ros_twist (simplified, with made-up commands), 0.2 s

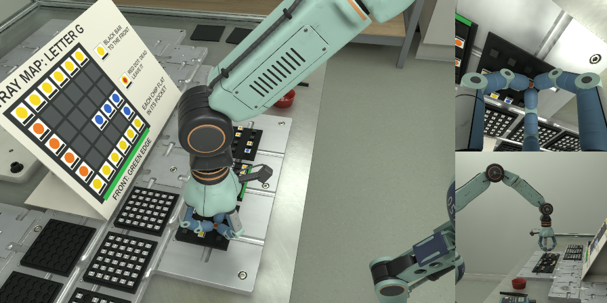R 552 49 25, 0 0 -100, 27 96 0, 9, tips 0 -12 132, 11 6 133, -12 7 133. Base. Camera 508 445 606, 3 -71 -70, -100 1 -5

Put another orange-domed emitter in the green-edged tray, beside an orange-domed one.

twist: {linear: {x: 0.032, y: -0.176, z: 0.002}, angular: {x: 0.00, y: 0.00, z: 0.00}}
gripper: {position: 0.000}
thumb: {thumb_x: 0.000, thumb_y: 0.000, thumb_z: 0.000}
index: {index_x: 0.000, index_y: 0.000, index_z: 0.000}
middle: {middle_x: 0.000, middle_y: 0.000, middle_z: 0.000}
cmd_vel: {linear: {x: 0.000, y: 0.000}, angular: {z: 0.00}}
